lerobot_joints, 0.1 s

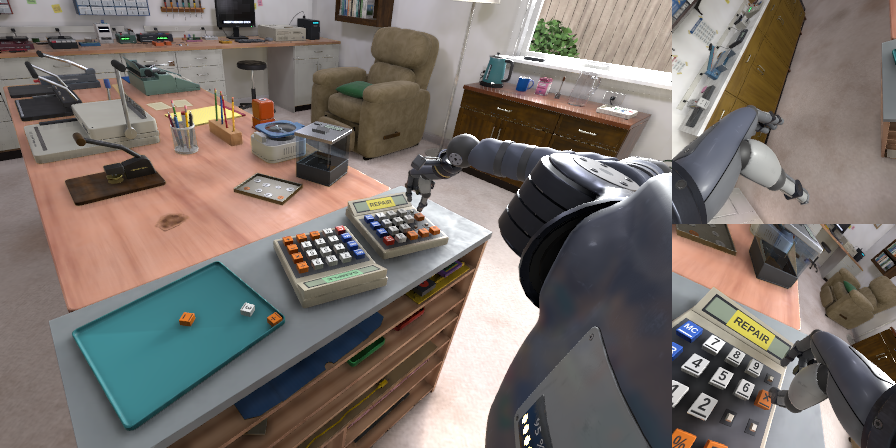R joints 104 134 -109 96 60 -47 30, 176 -756 62, 2 -3 -100, 54 -84 4, 22, tips 15 21 124, 15 72 126, 6 44 74, -10 40 66, -22 39 60. L joints 87 51 -60 120 68 -99 61, 503 196 294, 0 0 -100, -100 0 0, 96, tips 15 12 123, 21 -106 124, 4 -106 125, -13 -107 122, -28 -104 102. Torso joints 616. Base. Camera 255 123 534, 13 -83 -55, -98 -19 6
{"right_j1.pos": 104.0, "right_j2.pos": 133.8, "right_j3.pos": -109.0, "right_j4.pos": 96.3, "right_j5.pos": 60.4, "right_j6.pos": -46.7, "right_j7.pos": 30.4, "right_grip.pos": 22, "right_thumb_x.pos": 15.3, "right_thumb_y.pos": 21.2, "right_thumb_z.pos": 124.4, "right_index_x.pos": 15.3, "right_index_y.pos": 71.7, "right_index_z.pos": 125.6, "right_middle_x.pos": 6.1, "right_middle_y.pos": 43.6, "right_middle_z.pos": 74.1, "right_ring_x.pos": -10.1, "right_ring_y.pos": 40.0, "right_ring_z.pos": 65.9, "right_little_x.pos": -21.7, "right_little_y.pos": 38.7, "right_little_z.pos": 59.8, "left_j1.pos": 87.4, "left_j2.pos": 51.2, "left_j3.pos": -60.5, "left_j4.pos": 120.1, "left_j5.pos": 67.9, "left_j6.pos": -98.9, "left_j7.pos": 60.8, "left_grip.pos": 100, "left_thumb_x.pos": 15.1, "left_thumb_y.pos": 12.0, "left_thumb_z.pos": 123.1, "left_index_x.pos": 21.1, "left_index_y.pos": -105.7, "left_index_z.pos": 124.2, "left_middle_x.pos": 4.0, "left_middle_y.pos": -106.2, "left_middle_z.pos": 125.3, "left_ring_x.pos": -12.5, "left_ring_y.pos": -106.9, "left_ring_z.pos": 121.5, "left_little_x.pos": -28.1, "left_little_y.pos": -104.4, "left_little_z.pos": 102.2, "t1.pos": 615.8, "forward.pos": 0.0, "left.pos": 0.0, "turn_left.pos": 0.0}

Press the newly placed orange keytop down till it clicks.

{"right_j1.pos": 102.3, "right_j2.pos": 132.6, "right_j3.pos": -106.7, "right_j4.pos": 98.0, "right_j5.pos": 61.4, "right_j6.pos": -50.9, "right_j7.pos": 32.9, "right_grip.pos": 12, "right_thumb_x.pos": 16.3, "right_thumb_y.pos": 32.0, "right_thumb_z.pos": 122.3, "right_index_x.pos": 16.8, "right_index_y.pos": 61.3, "right_index_z.pos": 123.5, "right_middle_x.pos": 6.1, "right_middle_y.pos": 43.7, "right_middle_z.pos": 71.1, "right_ring_x.pos": -10.1, "right_ring_y.pos": 40.5, "right_ring_z.pos": 63.3, "right_little_x.pos": -20.6, "right_little_y.pos": 39.2, "right_little_z.pos": 57.3, "left_j1.pos": 87.4, "left_j2.pos": 51.3, "left_j3.pos": -60.4, "left_j4.pos": 120.2, "left_j5.pos": 68.0, "left_j6.pos": -98.9, "left_j7.pos": 60.8, "left_grip.pos": 100, "left_thumb_x.pos": 15.1, "left_thumb_y.pos": 12.0, "left_thumb_z.pos": 123.1, "left_index_x.pos": 21.1, "left_index_y.pos": -105.7, "left_index_z.pos": 124.2, "left_middle_x.pos": 4.0, "left_middle_y.pos": -106.2, "left_middle_z.pos": 125.3, "left_ring_x.pos": -12.5, "left_ring_y.pos": -106.9, "left_ring_z.pos": 121.5, "left_little_x.pos": -28.1, "left_little_y.pos": -104.4, "left_little_z.pos": 102.2, "t1.pos": 616.1, "forward.pos": 0.0, "left.pos": 0.0, "turn_left.pos": 0.0}
